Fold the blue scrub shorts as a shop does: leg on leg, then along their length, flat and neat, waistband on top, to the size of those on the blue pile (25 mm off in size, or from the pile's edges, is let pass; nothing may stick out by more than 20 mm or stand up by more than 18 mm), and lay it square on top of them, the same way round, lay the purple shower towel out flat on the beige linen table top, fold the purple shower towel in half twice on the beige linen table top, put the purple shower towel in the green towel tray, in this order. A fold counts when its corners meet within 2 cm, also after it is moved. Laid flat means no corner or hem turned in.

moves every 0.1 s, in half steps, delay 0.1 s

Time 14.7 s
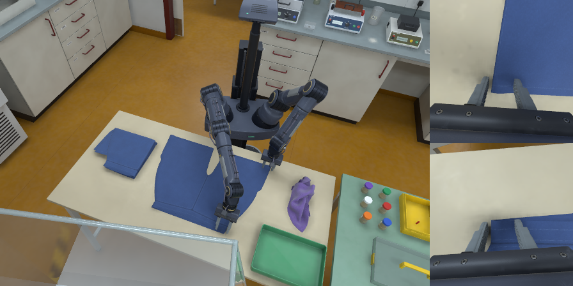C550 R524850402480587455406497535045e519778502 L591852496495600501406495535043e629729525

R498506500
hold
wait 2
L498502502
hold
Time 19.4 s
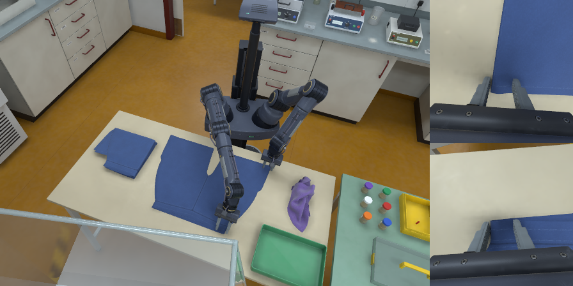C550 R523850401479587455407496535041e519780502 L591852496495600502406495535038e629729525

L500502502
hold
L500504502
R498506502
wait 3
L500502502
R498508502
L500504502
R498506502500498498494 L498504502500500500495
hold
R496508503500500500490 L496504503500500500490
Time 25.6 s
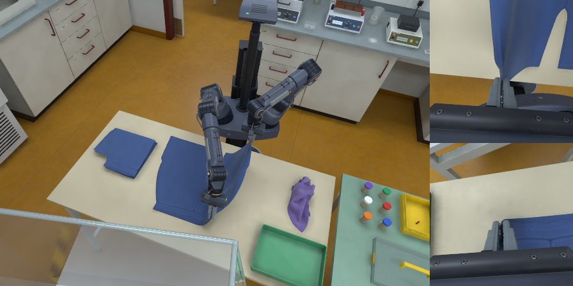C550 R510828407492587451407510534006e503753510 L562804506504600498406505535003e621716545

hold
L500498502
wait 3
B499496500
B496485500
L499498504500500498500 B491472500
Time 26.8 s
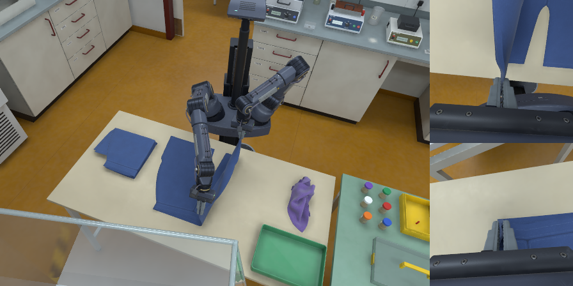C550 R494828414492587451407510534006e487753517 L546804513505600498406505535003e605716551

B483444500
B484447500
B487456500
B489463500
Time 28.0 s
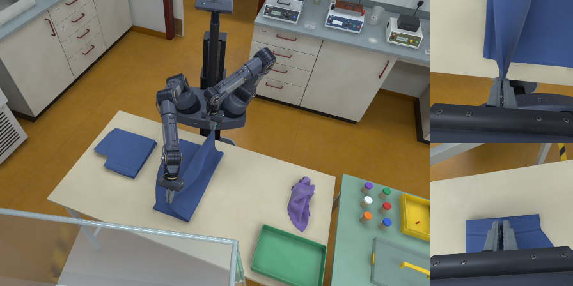C550 R459828428492587451407510534006e452754530 L511804527505600498406505535003e570716565

hold
hold
hold
hold
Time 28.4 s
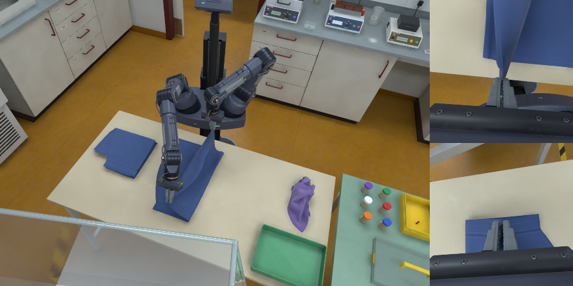C550 R459828428492587451407510534006e452754530 L511804527505600498406505535003e570716565

hold
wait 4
R498498502500500498500 L498498502500500498500
R496498503499500496500 L494498503499500496500
R494500503497500492500 L488500504497500494500
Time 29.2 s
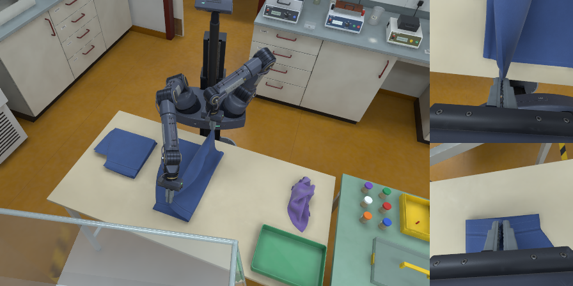C550 R459828428493587451407511534006e452754530 L510804527506600498406506535003e570716565

R495500505496500486500 L483500505495500493500
R491500505495500483500 L477498508494500489500
R488502504495500481500 L473498508496500486500
R488504504495500479500 L473500508496500486500
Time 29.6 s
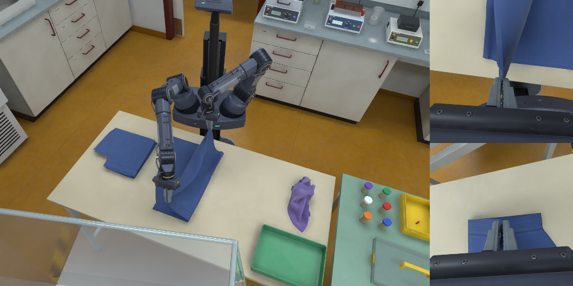C550 R457829428502586449409522534006e446752532 L506804528513599495407514534003e565716563

R490504503495500479500 L473500508494500487500
R491504505495500479500 L473500508494500487500
R493508505495498479500 L473502508494500487500
R491508505495498479500 L473510508496500484500
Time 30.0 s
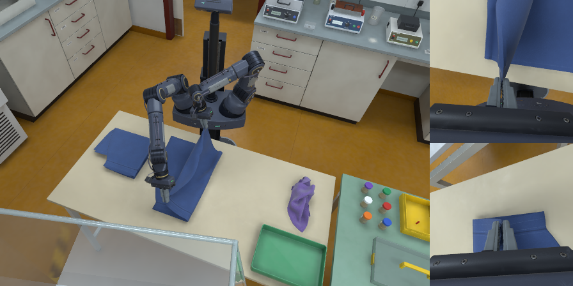C550 R455830429516582445413538532005e437753533 L500804529523597491409525534003e556717559

R493508505495498479500 L473516510496500484500
R493510505495498479500 L473522510494500487500
R493512505495498481500 L474526512494500489500
R494510503495500483500 L477526510496500488500
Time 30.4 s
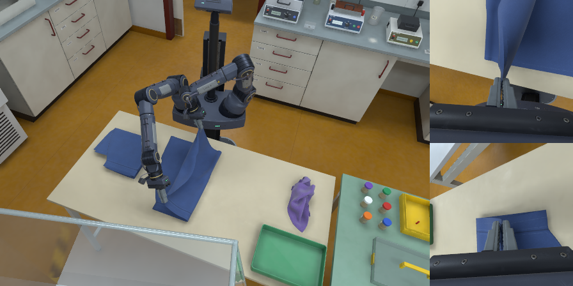C550 R453833430530576443420553529005e426757535 L493808531533593488412536532003e544720556

R496508503496500486500 L483522509497500490500
R499504504498498490500 L489514506497500494500
R501500504499500494500 L495508505497502496500
R500500502 L499504504
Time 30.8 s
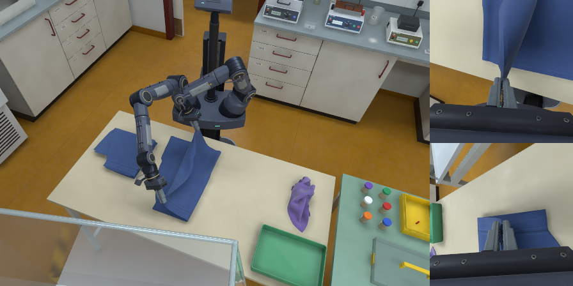C550 R452835430537572441426561528005e419762536 L490813532539591485415542531003e535723555

L501500504500500500500
hold
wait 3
R504498501 L504500501
hold
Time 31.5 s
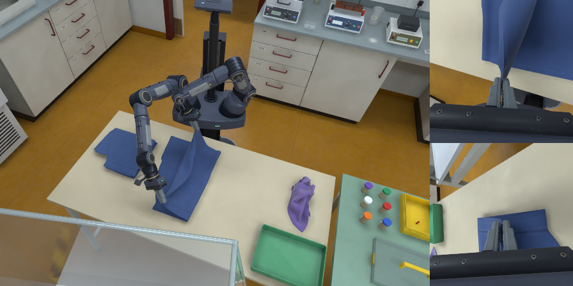C550 R451835430537572441426561528005e418763536 L489813532539591485415542532003e534723555

hold
L502498502
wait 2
R504496499 L504498501
R506496499 L506498501 B500499500
R510498500 L508498499 B499497500
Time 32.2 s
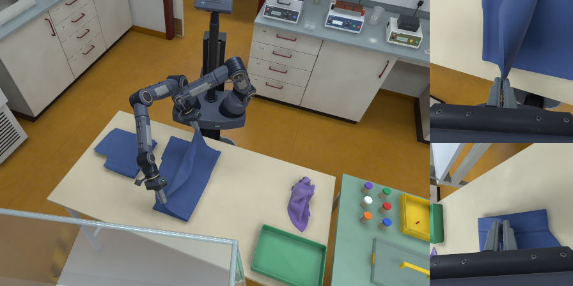C550 R452835430537572441426561528005e419763536 L490813532539591485415542532003e534723555

R512498498 L512498498 B499495499
R514498498 L514498500 B499494499
R518498497500498500500 L518500497 B498492499
R524498496 L521500495 B498491499
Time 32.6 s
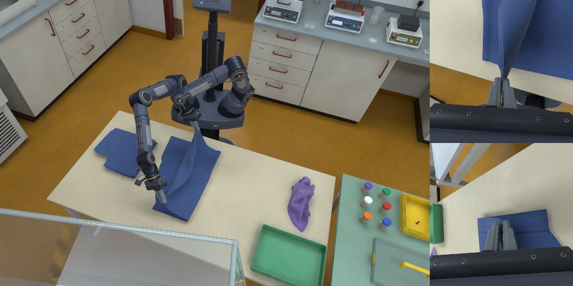C550 R452835430537572441426561528005e418763536 L490813532539591485415542532003e534723556

R523496494 L522498497500498498500 B498490499
R525498492 L525498494 B497489499
R529498493 L527498494 B497487499
R532496495498500500500 L530498495 B497486498
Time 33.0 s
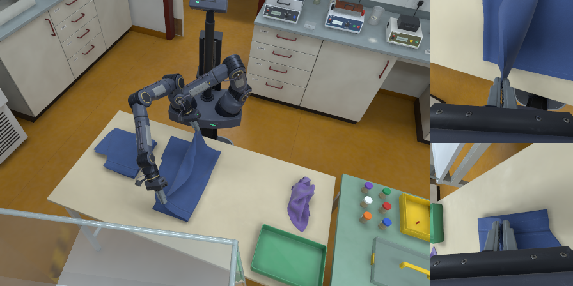C550 R452835430537572441426561528005e417763536 L490813532540590485415543531003e533722557

R533498493 L531498493 B497486498
R533498491 L533498493 B496486499
R537496490500498500500 L533498493 B496485499
R537498492 L533498493500498500500 B496484498
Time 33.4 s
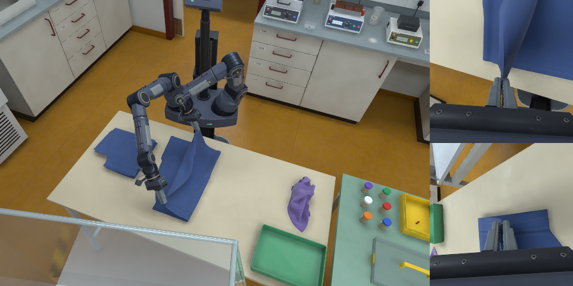C550 R453835430537572441426561528005e415764536 L490813532540590485415543532003e532720560

R535500492 L533500493 B497484498
R535498492 L535500492 B497484498
R537496490 L535498492 B496485498
R533498492 L531498493 B496485498
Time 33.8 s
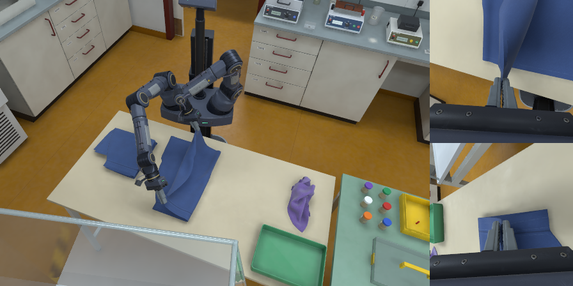C550 R452835430537572441426561528005e414765536 L490813532540591485415542532003e530719563

R537496492 L533498492 B497485499
R533498492 L531498493500498500500 B497485499
R531500493500498500500 L531498493 B497486498
R529498493 L526498496 B497487498
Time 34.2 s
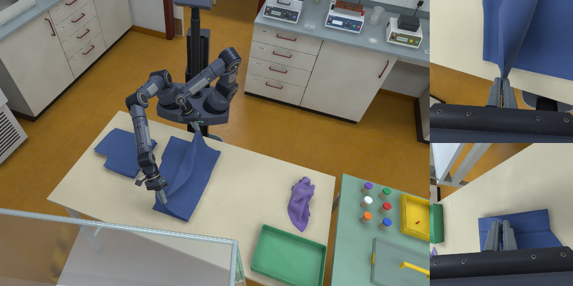C550 R452835430537572441426561528005e413766536 L490813532540591486415542531003e528718566

R527496493 L524498496 B497489499
R526498495 L523500494 B497490499
R522496496 L520500497 B498491499
R518498497 L518498497 B499492499
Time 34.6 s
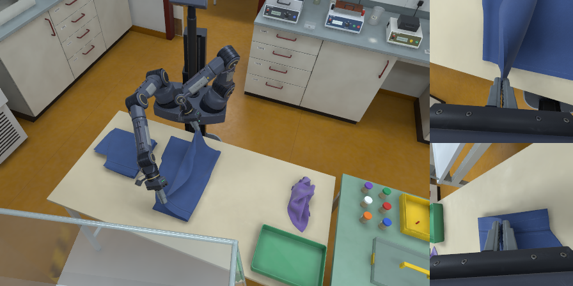C550 R453835430537572441426561528005e412768537 L490813532540591485415542532003e526717569

R514500498 L514498498 B499493499
R512498498 L512498500 B499495500
R506496501 L508498501 B499497500
R504498501 B499498500
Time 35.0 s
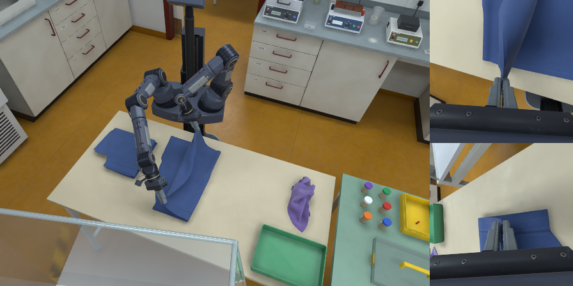C550 R452835429537572441426562528005e412770537 L490813532540591485415542532003e525717570

hold
hold
hold
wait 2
L497500505
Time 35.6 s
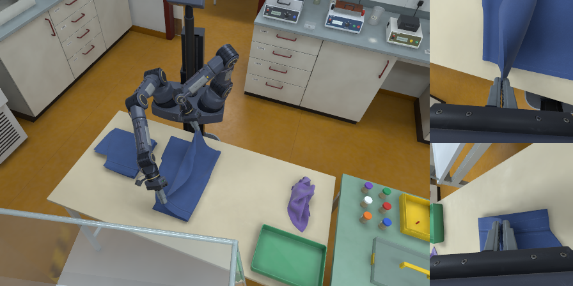C550 R452835430537572441426561528005e412770537 L490813532540591485415542532003e525717571

R498498502 L491500506
R496500503 L483502507
R494502503 L475504511500500502500
R492502503 L466508514501500504500
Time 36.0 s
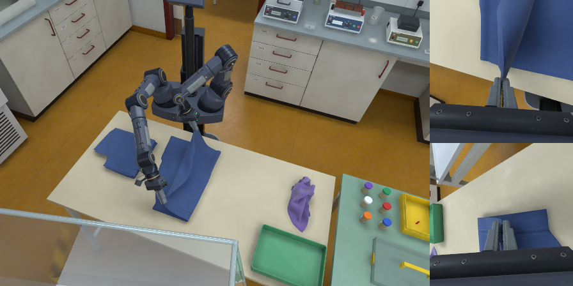C550 R452835430537572441426561528005e411770537 L487814533540591485415542532003e523717570

R492504503 L460512517
R492504503 L458516518500500502500
R492504503 L458518518501500504500
R492504503 L458520518501500504500
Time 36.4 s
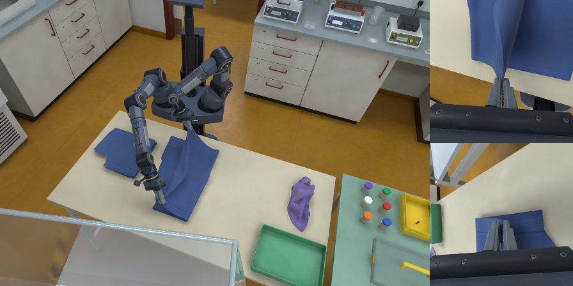C550 R450837430537572441426561528005e410770537 L478817537537592486414540532003e518718568

R492504503 L460522517501500504500
R492506503 L464524515503500504500
R494506503 L466526514
R496506503 L468530514
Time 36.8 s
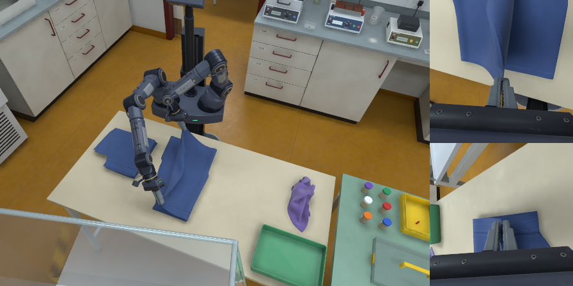C550 R448838430537572441426561528005e409771537 L470822540535593487413537532003e511721565

R496506503 L468532514
R496508503 L470536514498500502500
R496508503 L472540513
R496506503 L474538513500500502500
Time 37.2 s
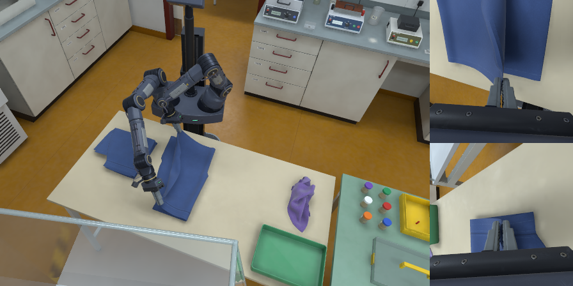C550 R447840430537572441426561528005e408772537 L463830543534593487413537532003e502724562

R496506503 L477538510
R498506502 L481534509
R498504502 L487528506
L493518505
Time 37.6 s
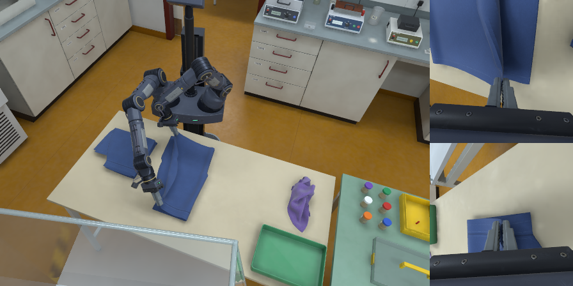C550 R447842431537572441426561528005e407773537 L458838544534593487413536532003e494729560

R500500502 L497510505
L499504504
hold
hold
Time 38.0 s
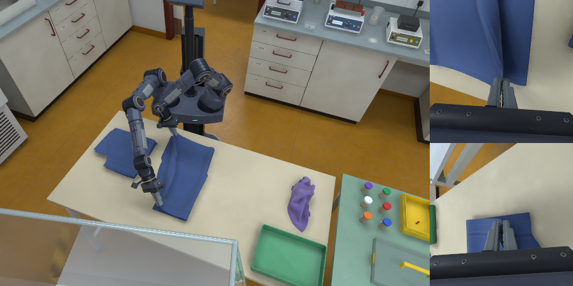C550 R447843431537572441426561528005e407773537 L457841545534593487413536533003e492730559

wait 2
R500498502 L500502502
R498502502 L498508502
R498504502 L496516503
R499506504 L496518503
R497506505 L497520505
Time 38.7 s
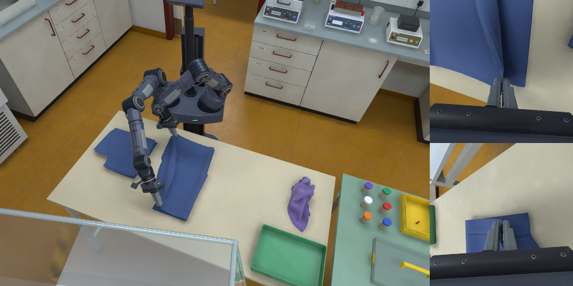C550 R446843431537572441426561528005e407774537 L456843545534593487413536532003e491732559

R497506505500498500500 L495520505500500502500
R498504502 L496514503
R500502502 L498510502
R500502502
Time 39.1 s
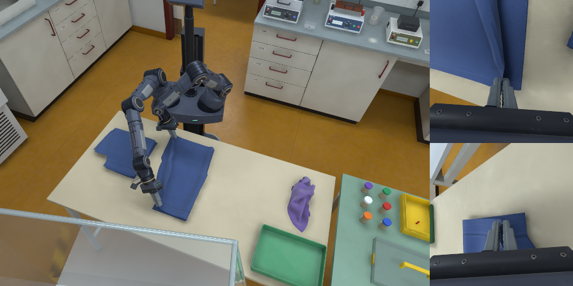C550 R445845431538572441426561527005e406775537 L455847546533594488412535533003e488734558

hold
hold
hold
R501496504498500500523 L500498502500500500519
R499494504 L498498502
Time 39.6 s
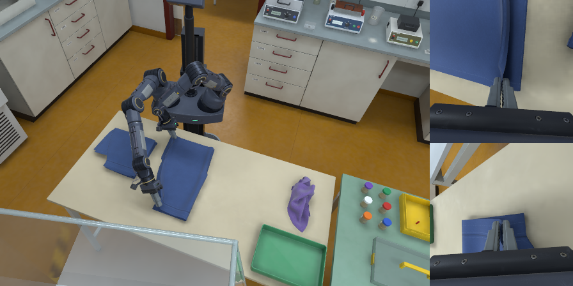C550 R445845431538572441426561527005e406775537 L455848546533594487412535533003e487734558

R497494505 L498496502e503506491
R497494505 L498496502
R497494505500502500500
R499492504 L498496502
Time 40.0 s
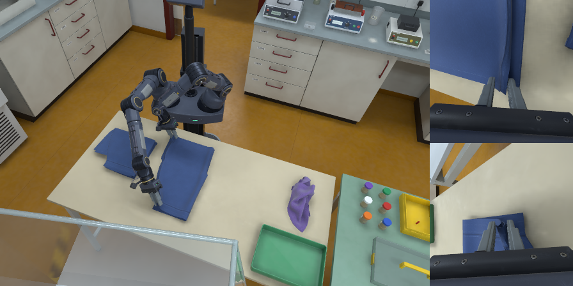C550 R445845432538571441426562527026e405774537 L455847546533593487412536533022e488735557

R499492504
L498496502
R498498502
hold
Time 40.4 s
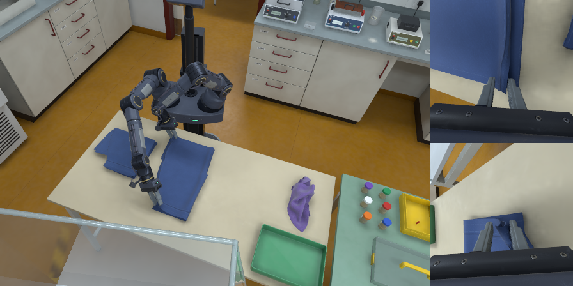C550 R444844432537571440426562527028e405772538 L454847546533593488412535533022e488734557

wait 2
R500496502500500500522 L500498502500500500528
R497494505 L496496503
R493490505 L493492505500500502500
R491488506500500502500 L489488508
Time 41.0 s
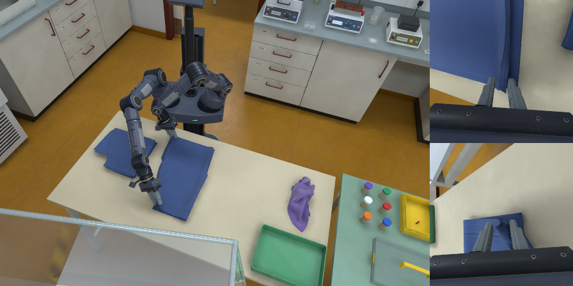C550 R443843432537571441426562528035e404772538 L454846546533594488412535533022e488734557

R488484510501500504500 L489484506503500504500
R482478515503498504500 L489478506503500506500
R477472516503498504500 L491472506503500508500
R475468521501496506500 L494466503503504508500
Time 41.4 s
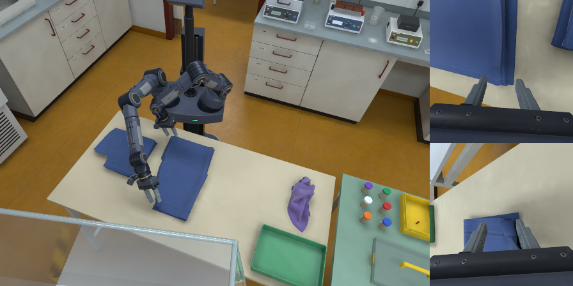C550 R440840434536572441425560528050e402768540 L451843547531595489411532533050e489733558

R472462525502490514500 L505458493506512509500
R470456528504482522500 L512450488508518511500
R470448534505478526500 L518442478508520511500
R470448538505478526500 L523440471508522511500
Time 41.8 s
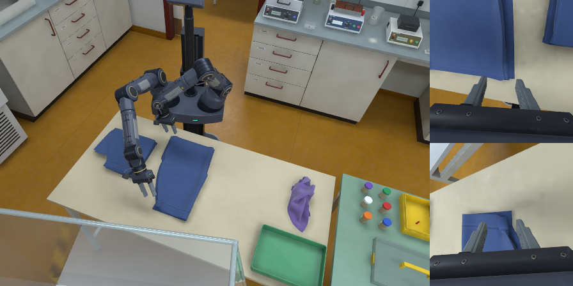C550 R434832439533577446417552523050e399760543 L451834546523597491412525542050e499728558

R477454539505478526500 L527446467508522511500
R486464537506478523500 L527458467508522509500
R496470535506474519500 L526468465507524507500
R502476534505472515500 L527476467505528503500
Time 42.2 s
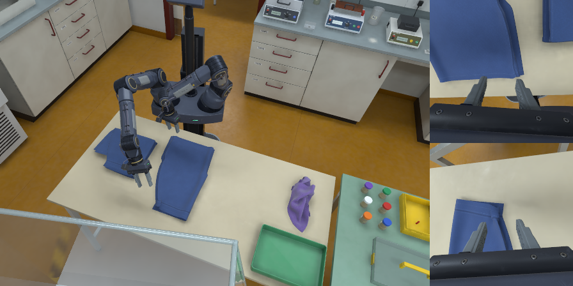C550 R428822447527585454407534509050e399751548 L456823539514599494419515557050e513724558

R504478536504470513500 L527478469502530502500
R504478536504470511500 L528480466502530502500
R504480536506470511500 L530480464502528502500
R505482538506470513500 L532482462502528502500
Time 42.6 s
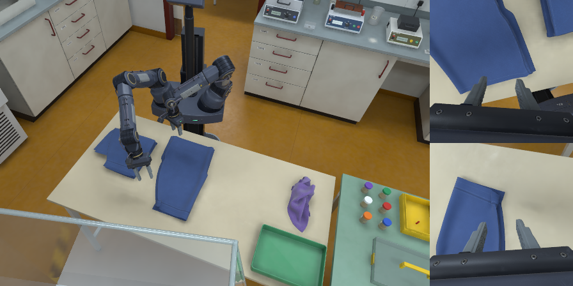C550 R429818454527589463404524489050e398747551 L462818531511599495434511574050e522724558

R505482538504470513500 L532482462502530502500
R505482540504470513500 L532482462502530502500
R507482541504470511500 L533484459502530502500
R507482541504470511500 L533486459502528502500
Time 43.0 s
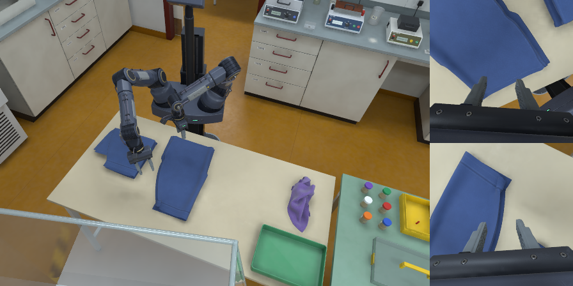C550 R430814462525593472407515467050e397744554 L469814522508600495452509587050e529725557

R508486543506470513500 L535484457502528502500
R508486543506470513500 L537486455502530502500e528516487
R508488545506470513500 L539488454502530502500e528518485
R506486546504470513500 L538488452502530502500
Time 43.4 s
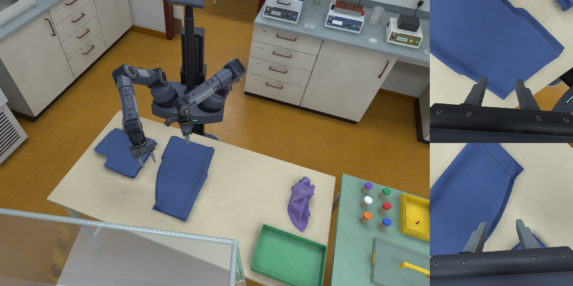C550 R432811471522596482416509447050e398740557 L476811512506600496472506596050e535727556

R509488547504468511500 L540488452502530502500
R509490547504468511500 L540490450502530502500
R509492547504470513500 L542492450502528502500
R511490549506470513500 L543492447502528502500
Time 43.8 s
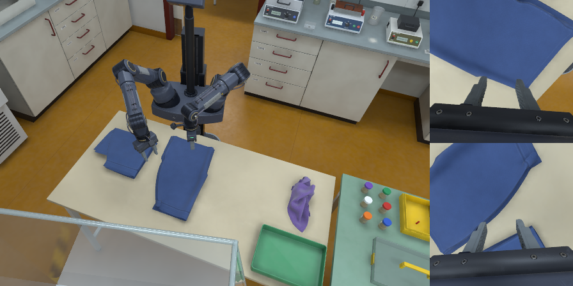C550 R433809481516598489430504429050e398736560 L485808500503600497495503600050e540730553

R511492549506472513500 L543492447502530502500
R509494551504472511500 L543494447502530502500
R509494551504472511500 L543496447502528502500
R508496545504474511500e497492509 L540498452502524502500
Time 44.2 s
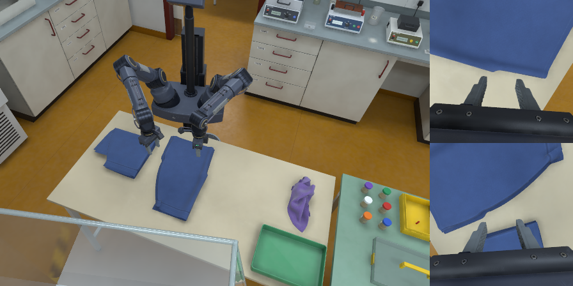C550 R436807492508600496448501415050e399732564 L495807488501600499517501599050e543735548

R507498537504478509500e499496506 L533498459500520500500
R503498530503484508500 L527498469500516500500
R504498522503490504500 L517498481500510500500
R504498513502494502500 L510498490500506500500
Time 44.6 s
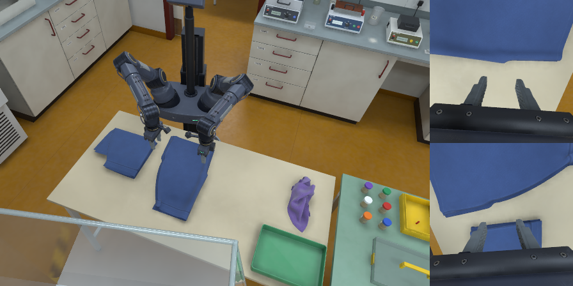C550 R437807500501600499463500407050e399730567 L502807479501600500532500595050e544741544

L504498497
R501500504
hold
hold
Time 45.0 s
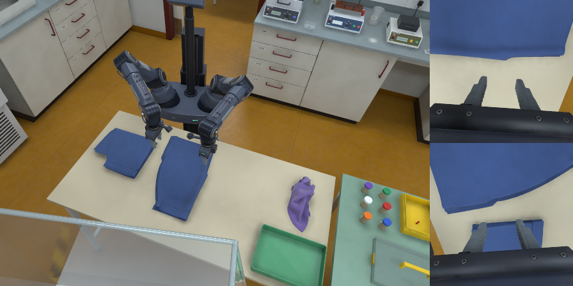C550 R438807501500600500465500406050e399730567 L503807477500600500535499594050e544742543

hold
hold
R498498502 L498498502
hold
L498498502
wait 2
R500502502498500500510 L498504502500500500510
R502506502 L498510502
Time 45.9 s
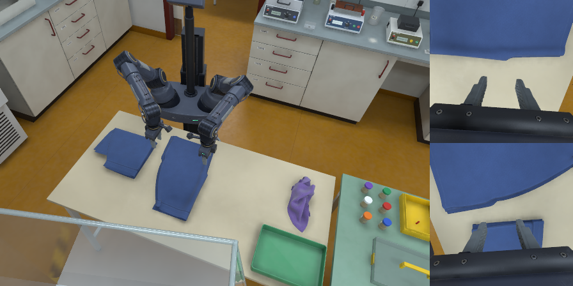C550 R438807502500600500465500406050e399730567 L503807477501600500535500594050e544741543

R506514501 L500520502
R510520500 L503530504
R512528498 L503542504
R514534498 L501548504
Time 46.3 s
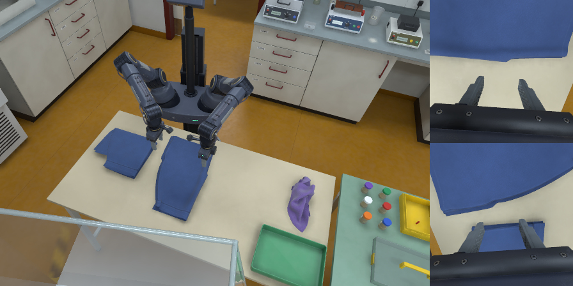C550 R439810501500600500465500406060e399730566 L503811477501600500535499594060e545743543

R516540499 L501552504
R518542497 L501552504
R518542497 L501550504
R518544497 L501550504e510524486
